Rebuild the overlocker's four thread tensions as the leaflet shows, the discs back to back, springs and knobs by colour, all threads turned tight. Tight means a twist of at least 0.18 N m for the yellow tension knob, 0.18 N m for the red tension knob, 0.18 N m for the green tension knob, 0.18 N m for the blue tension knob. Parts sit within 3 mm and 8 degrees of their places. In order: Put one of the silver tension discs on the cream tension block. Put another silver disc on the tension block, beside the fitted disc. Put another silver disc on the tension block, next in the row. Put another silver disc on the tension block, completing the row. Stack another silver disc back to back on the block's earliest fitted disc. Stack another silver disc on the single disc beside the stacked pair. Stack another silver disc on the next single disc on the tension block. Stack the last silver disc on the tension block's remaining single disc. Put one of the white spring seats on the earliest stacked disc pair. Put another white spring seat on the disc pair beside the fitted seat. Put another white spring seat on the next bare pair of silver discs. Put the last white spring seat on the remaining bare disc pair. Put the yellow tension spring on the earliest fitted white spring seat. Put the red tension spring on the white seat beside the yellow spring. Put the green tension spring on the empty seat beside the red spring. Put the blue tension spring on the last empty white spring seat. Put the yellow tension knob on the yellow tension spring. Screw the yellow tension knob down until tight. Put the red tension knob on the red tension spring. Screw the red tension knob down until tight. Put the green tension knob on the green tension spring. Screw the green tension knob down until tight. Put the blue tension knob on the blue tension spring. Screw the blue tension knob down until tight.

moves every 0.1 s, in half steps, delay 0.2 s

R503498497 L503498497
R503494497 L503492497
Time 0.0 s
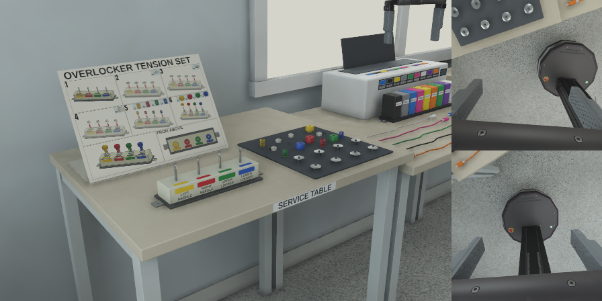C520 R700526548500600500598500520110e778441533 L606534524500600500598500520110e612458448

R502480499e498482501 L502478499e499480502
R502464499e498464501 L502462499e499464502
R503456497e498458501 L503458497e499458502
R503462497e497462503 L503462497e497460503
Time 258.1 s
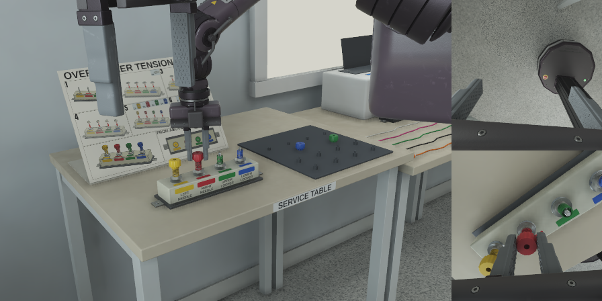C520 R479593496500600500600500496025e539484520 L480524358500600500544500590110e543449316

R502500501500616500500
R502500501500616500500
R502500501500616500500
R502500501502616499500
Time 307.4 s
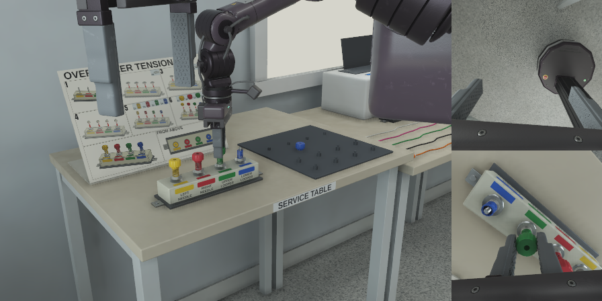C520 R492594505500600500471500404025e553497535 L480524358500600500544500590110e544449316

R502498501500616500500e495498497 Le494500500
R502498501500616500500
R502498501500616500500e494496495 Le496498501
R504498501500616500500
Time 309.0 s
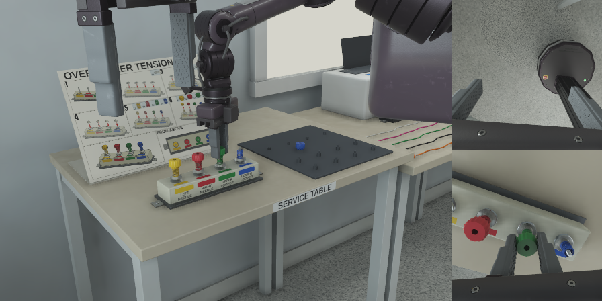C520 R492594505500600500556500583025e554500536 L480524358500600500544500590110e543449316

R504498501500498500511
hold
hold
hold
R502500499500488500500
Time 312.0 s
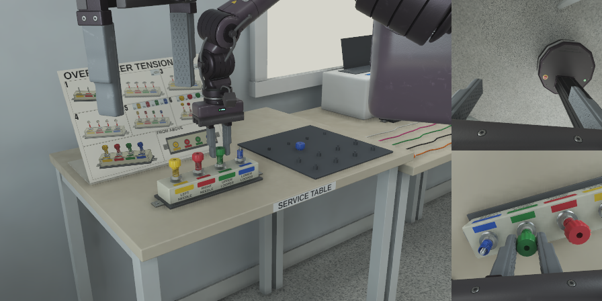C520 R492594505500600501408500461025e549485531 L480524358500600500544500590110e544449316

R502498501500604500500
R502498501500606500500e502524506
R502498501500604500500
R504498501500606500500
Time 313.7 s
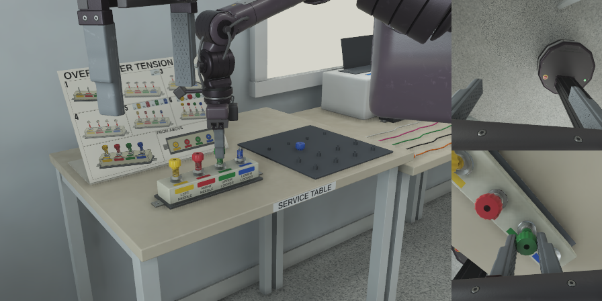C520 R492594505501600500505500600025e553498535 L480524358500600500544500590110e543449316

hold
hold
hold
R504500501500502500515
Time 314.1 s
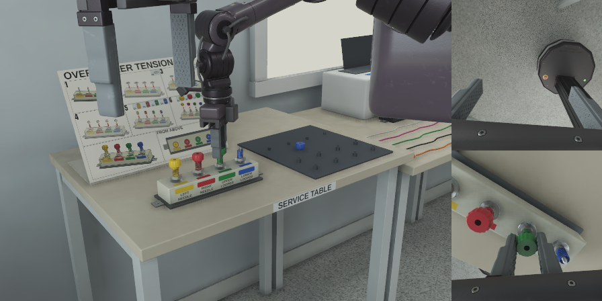C520 R492594505501600500533500594024e553497535 L480524358500600500544500590110e543449316

hold
hold
hold
hold
hold
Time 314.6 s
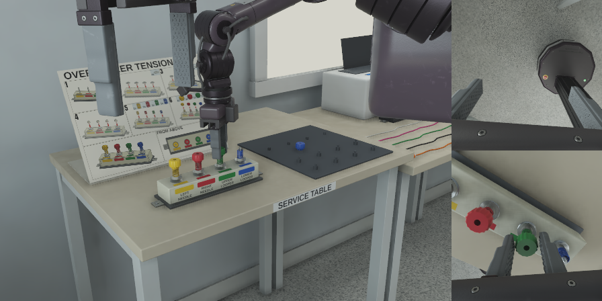C520 R492594505501600500534500594038e553497535 L480524358500600500544500590110e543449316

R502494499
R502478501
R509462508e510472505
R534468530501492502500e532464517
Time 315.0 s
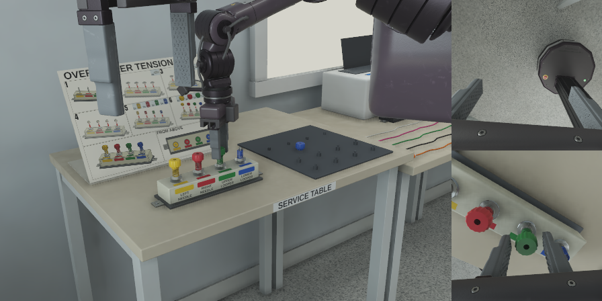C520 R492594505501600500534500594039e553497535 L480524358500600500544500590110e543449316

R558484554500482500500e555476530
R575502569500478500500e571492535
R581512574498478501500e582502536
R581516576498478501500
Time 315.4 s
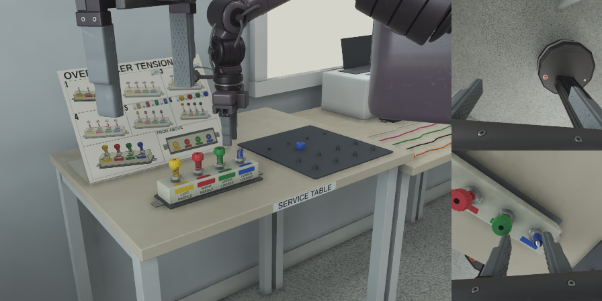C520 R500588513500600500526500597039e560491539 L480524358500600500544500590110e544449316

R579520576500478500500
R579522575502478499500
R578522573502478499500
R578524573500478500500
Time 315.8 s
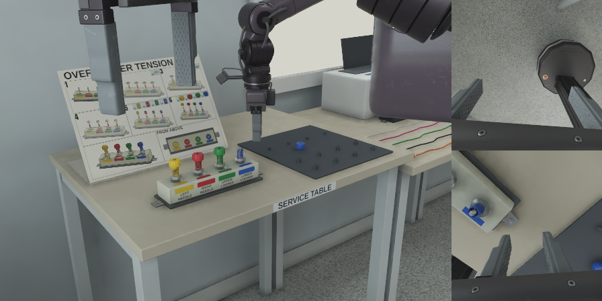C520 R518592530500600500509500600039e580492547 L480524358500600500544500590110e543449316

R578524573500478500500
R580524572500478500500
R576526571500478500500
R564526560502478499500e549520496
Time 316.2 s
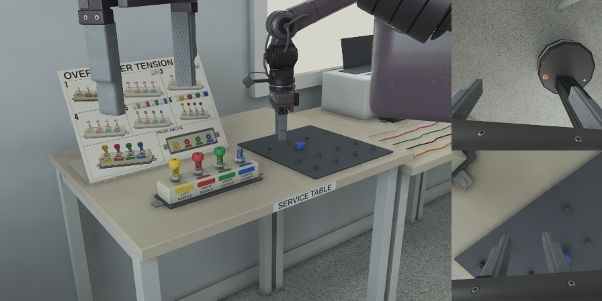C520 R535598546500600500492500600039e599496549 L480524358500600500544500590110e543449316

R552526547502478499500
R533522528502482499500
R516518512500488500500
R506510505500494500500
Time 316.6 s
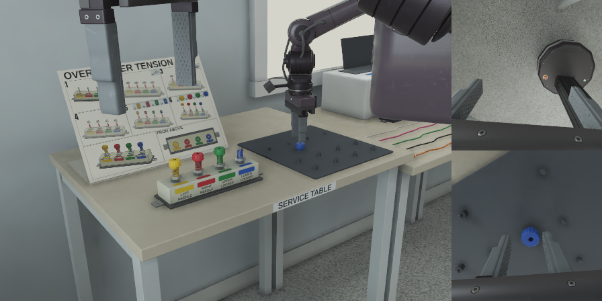C520 R548604559500600500476500597039e611500547 L480524358500600500544500590110e543449317

hold
hold
hold
hold
hold
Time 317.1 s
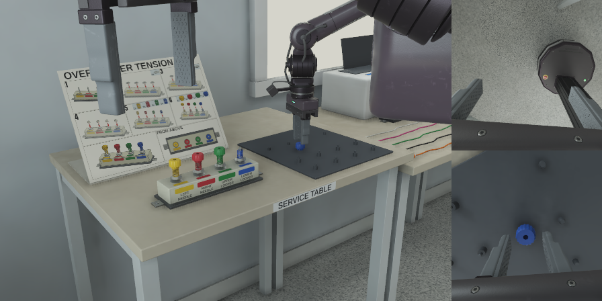C520 R549606560500600500472500596039e612500547 L480524358500600500544500590110e543449317

R499498496
hold
hold
hold
R501510498
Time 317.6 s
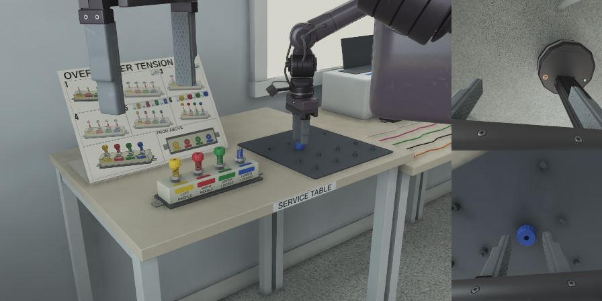C520 R549606560500600500472500596039e612500547 L480524358500600500544500590110e543449317

R501520498
R501518498
R501510498
R502504499
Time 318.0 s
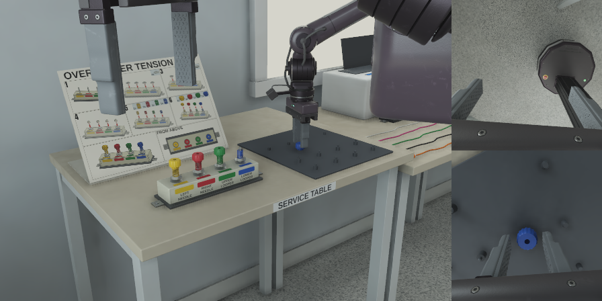C520 R549609560500600500472500596039e610500547 L480524358500600500544500590110e543449317

hold
hold
R501498498500500500461
hold
hold
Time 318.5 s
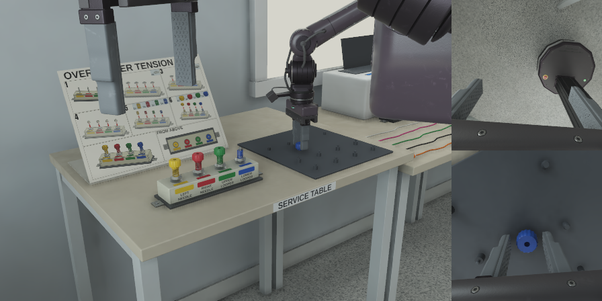C520 R549610560500600500472500596039e610501547 L480524358500600500544500590110e543449317

hold
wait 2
R502496499
R502486499
R499474498500492500500
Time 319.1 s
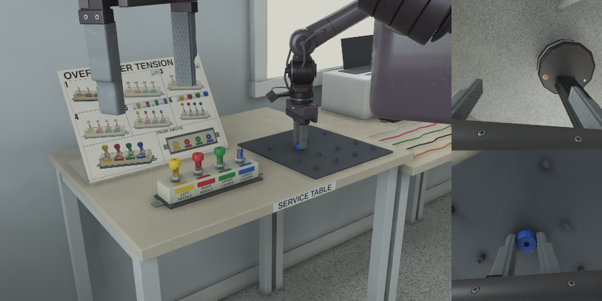C520 R549610560500600500472500596025e610501547 L480524358500600500544500590110e543449317

R496464493500454500500
R489458484500414500500
R477462473500396500500
R468470464500392500500
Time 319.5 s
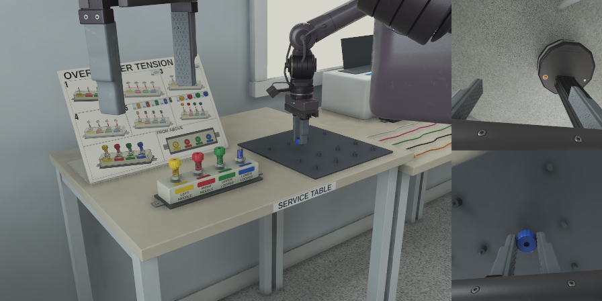C520 R548605559500600500458500591025e612500547 L480524358500600500544500590110e543449317

R461476460500392500500e464482505
R460482458500392500500
R460484458500392500500
R463486455500394500500
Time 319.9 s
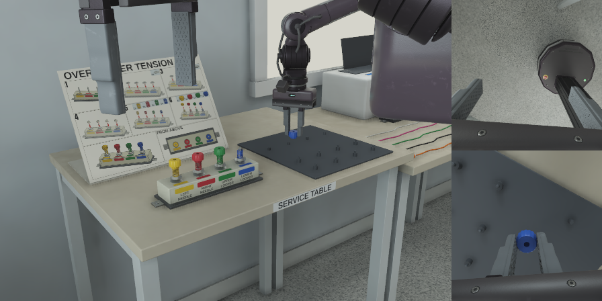C520 R542599552501600500405501532025e608498548 L480524358500600500544500590110e543449317

R462484455498394501500
R460482458498392501500e454480501
R460484458500392500500e452478500
R460484458501394502500e446480495
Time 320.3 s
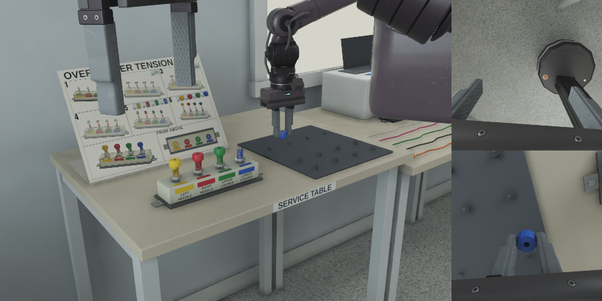C520 R532595543501600500412501452025e599495548 L480524358500600500544500590110e543449316

R462484457500392500500
R462482457500392500500
R462484457498394501500
R462486457498392501500e448474486
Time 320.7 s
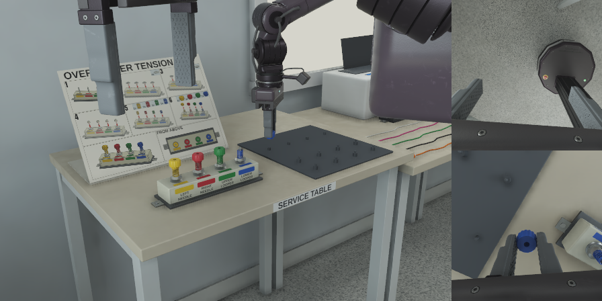C520 R523592534500600501477501403025e588490548 L480524358500600500544500590110e543449316

R462486457500392500500
R462486457500394500500e447486483
R460488458498394501500e449500484
R463492459498392501500e451494481
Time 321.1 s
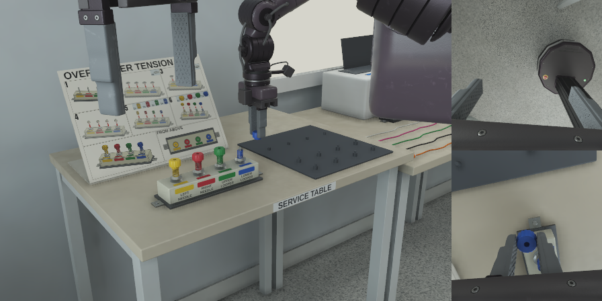C520 R514589524500600500556500417025e577485545 L480524358500600500544500590110e543449317

R469502465500392500500e452488479
R477508473500396500500e458490479
R487512483498416501500e470492484
R496512493499440502500
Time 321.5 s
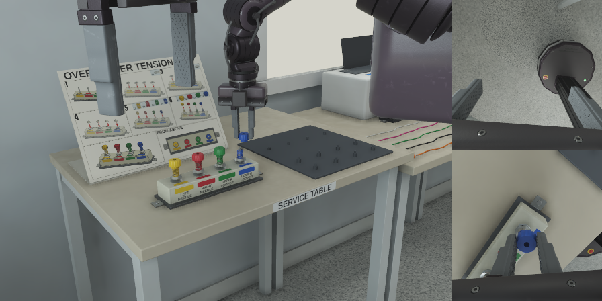C520 R506588515501600500599499485025e566484541 L480524358500600500544500590110e543449316

R502506499501468502500
R502500501500490500500
R502498501500498500500
hold
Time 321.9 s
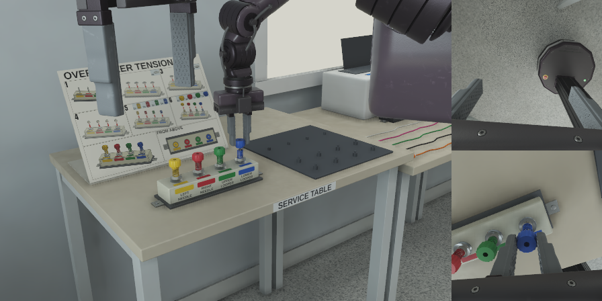C520 R504590513500600500595500532025e562482539 L480524358500600500544500590110e543449316

hold
R502500501
R502502501
R504506501
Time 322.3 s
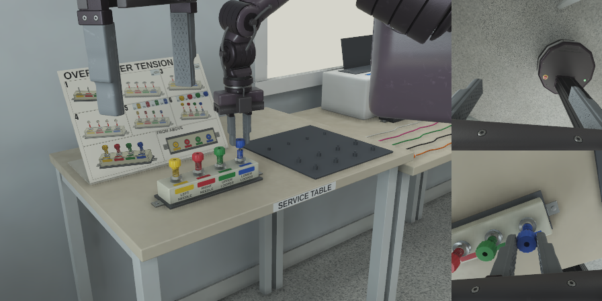C520 R504590513500600500594500533025e562482539 L480524358500600500544500590110e543449316

R504508499
R502506499
hold
hold
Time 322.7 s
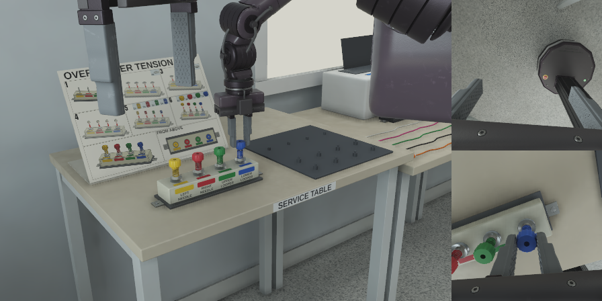C520 R504591513500600500595500533025e562483539 L480524358500600500544500590110e543449316

hold
R502504499500548500500
R502504499500598500500
R502504499500616500500
R502504499500616500500
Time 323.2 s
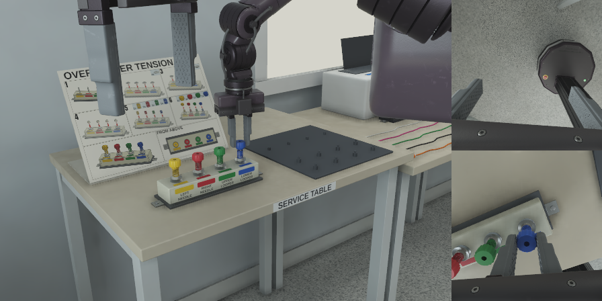C520 R504591513500600500598500519024e562484539 L480524358500600500544500590110e543449316

R502504499500616500500e501520504
R502504499500618500500
R502504499500618500500
R502504499500618500500
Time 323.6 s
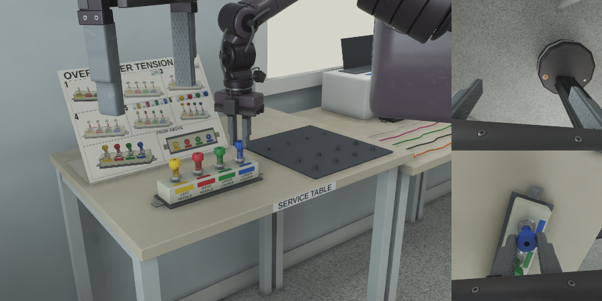C520 R504591513500600500577500437024e564489541 L480524358500600500544500590110e543449316

R502504499500618500500
R502504499500618500500e501514502
R502504499500618500500
R504504499502616499500
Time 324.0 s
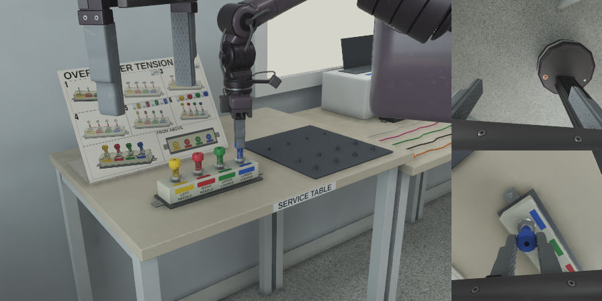C520 R504591513500600500499500400024e565494542 L480524358500600500544500590110e543449316

R503504497500616500500e494504495
R501504498500618500500
R501504498500618500500
R501504498500618500500e500518500
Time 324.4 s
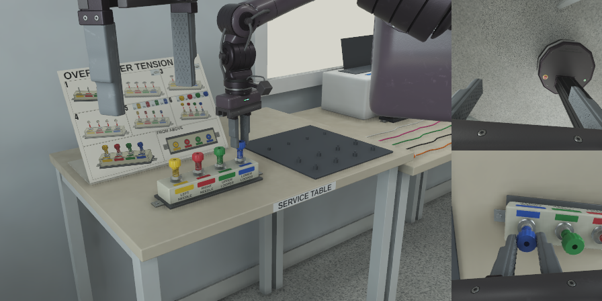C520 R504591513500600500422500437024e566495542 L480524358500600500544500590110e543449316

R501504498500616500500e498506499
R501504498500616500500e495498497
R501504498500618500500
R501504498500618500500e498504499
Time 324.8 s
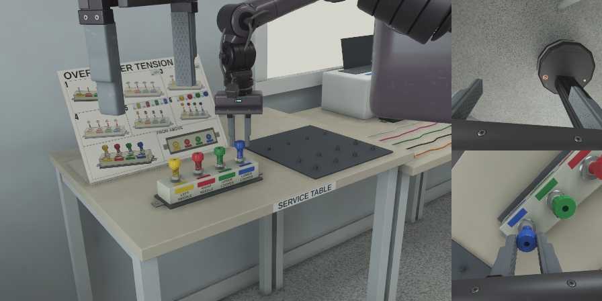C520 R504591513500600500402500520024e566497543 L480524358500600500544500590110e543449317

R501504498500616500500e495498497
R501504498500618500500
R501504498500618500500e495500497 Le496498501
R501504498500616500500e492494494
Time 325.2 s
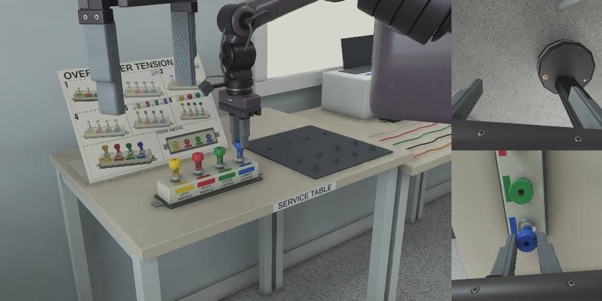C520 R504591513500600500454500589024e566497543 L480524358500600500544500590110e543449317

R499504498500616500500
R500504500500610500500
R500504500500568500500
R502504499500524500500
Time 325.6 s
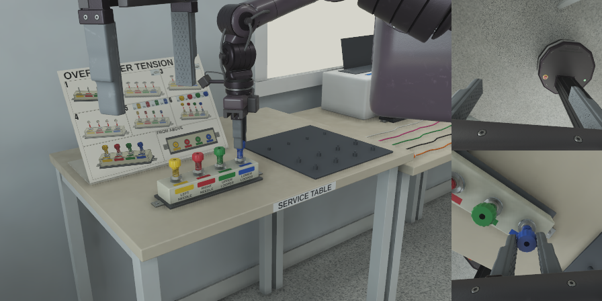C520 R504592513500600500539500592024e566498543 L480524358500600500544500590110e543449316

hold
hold
R502500499
hold
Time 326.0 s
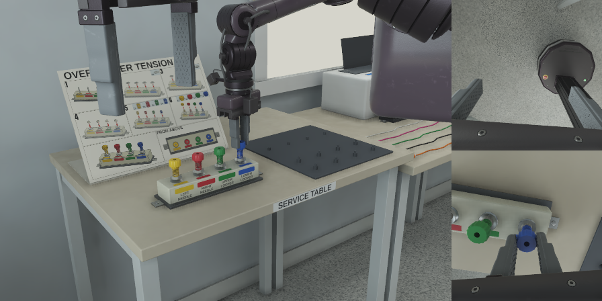C520 R504592513500600500565500576024e567500543 L480524358500600500544500590110e543449316

hold
hold
R502500499500500500512
hold
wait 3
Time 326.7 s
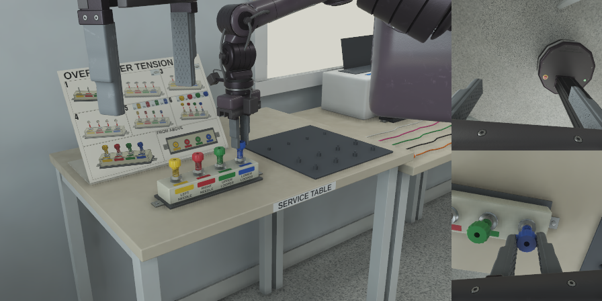C520 R504592513500600500565500576024e567500543 L480524358500600500544500590110e543449316

R502498501
R502498501500496500500
R502500499500462500500
R502504499500416500500
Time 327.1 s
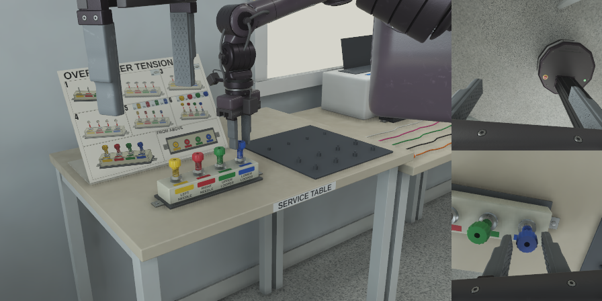C520 R504592513500600500565500576036e567500543 L480524358500600500544500590110e543449316

R502502499500390500500e490486495
R502500499500384500500
R502500499500384500500
R502500499500384500500e490480495
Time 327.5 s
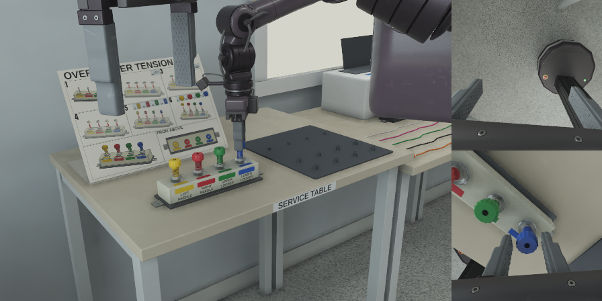C520 R504592513501600500506500600036e566498543 L480524358500600500544500590110e543449316

R502500501500384500500
R502498499498384501500
R504498499498384501500e492480494
R502500499500386500500
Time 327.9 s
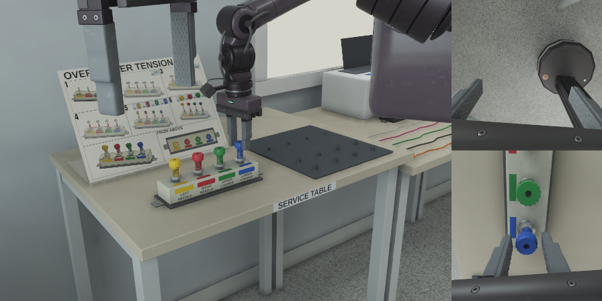C520 R504592513501600500426500567036e565494542 L480524358500600500544500590110e543449316

R502500499501386502500
R502500501500384500500
R502498501500384500500e489476491
R502500499500384500500
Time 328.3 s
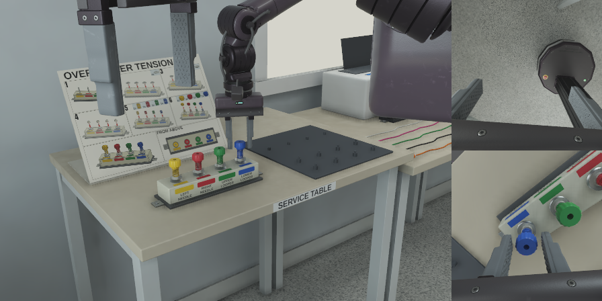C520 R504593513500600500401500486036e564490541 L480524358500600500544500590110e543449316

R502500499498384501500
R502500499498384501500e498498499
R502498501500386500500
R502500501500386500500e495502497
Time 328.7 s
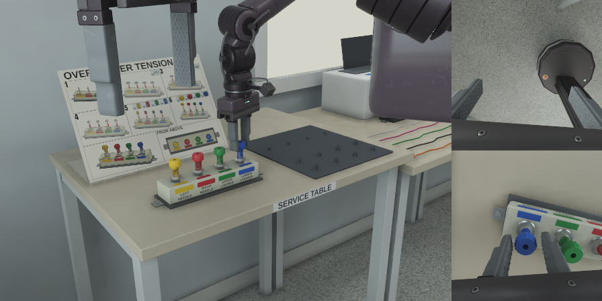C520 R504593513501600500449500414036e562486539 L480524358500600500544500590110e543449316

R502500499500384500500
R502500501500384500500e501506502
R502498499498384501500
R504500501498384501500e498504499
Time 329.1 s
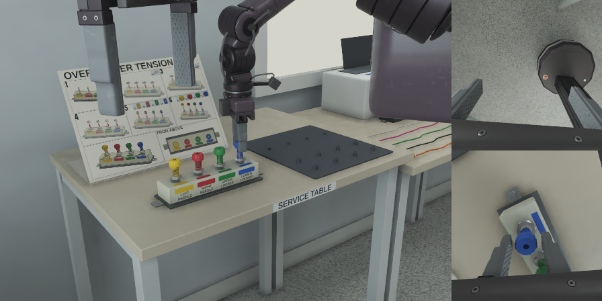C520 R504593513501600501534500406036e562485539 L480524358500600500544500590110e543449316

R502498501500384500500
R502500499500384500500e498506501
R502500499500384500500
R502500501500388500500
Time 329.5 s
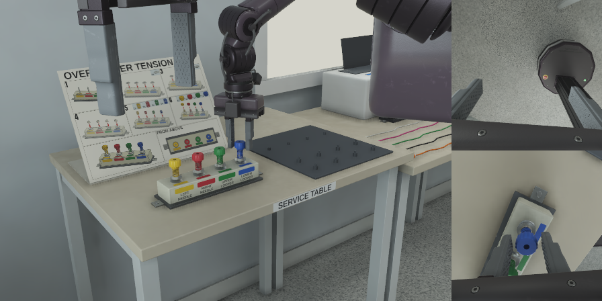C520 R504593513500600500594500467036e562485539 L480524358500600500544500590110e543449316

R502498499500424500500
R504500499500470500500
hold
hold
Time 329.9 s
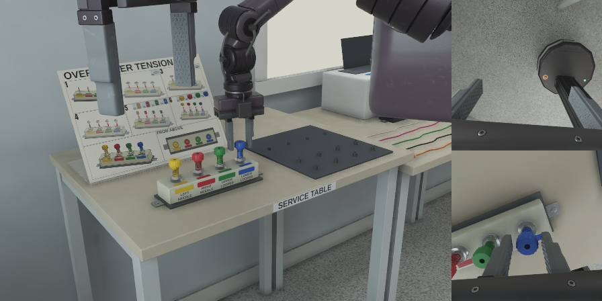C520 R504593513500600501595499533036e561484539 L480524358500600500544500590110e543449316

hold
hold
R503498503
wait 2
R504500499500500500464
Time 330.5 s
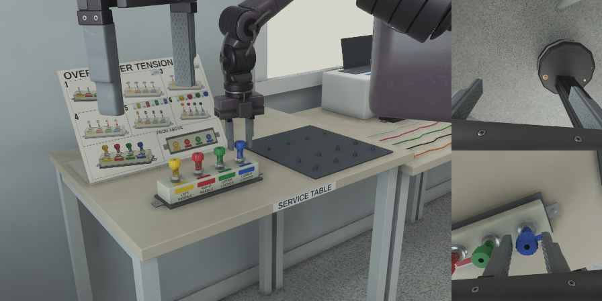C520 R504593513500600500594500533036e561484539 L480524358500600500544500590110e543449316

hold
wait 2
R502498501
hold
R502498501500504500500
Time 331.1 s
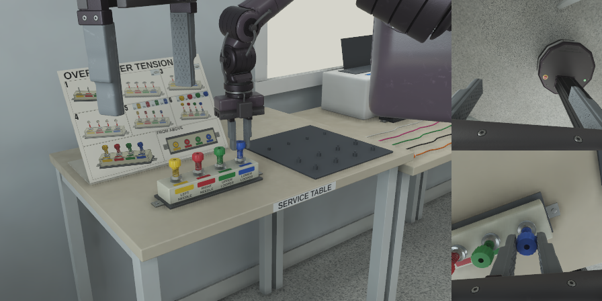C520 R504593513500600500594500533025e561484539 L480524358500600500544500590110e543449316

R502500501500540500500
R502500501500586500500
R502500501500610500500
R502500501500616500500
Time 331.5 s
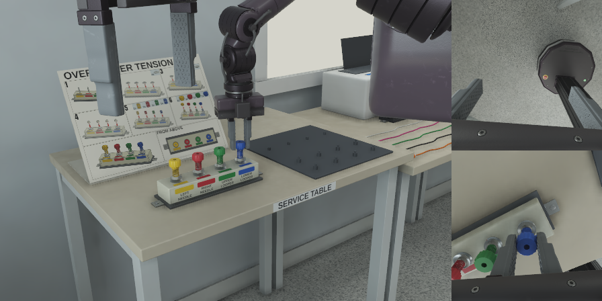C520 R504593513500600500599500511024e562485539 L480524358500600500544500590110e543449316

R502500501500616500500
R502500501500616500500e501516502
R502500501500616500500
R502500501500616500500
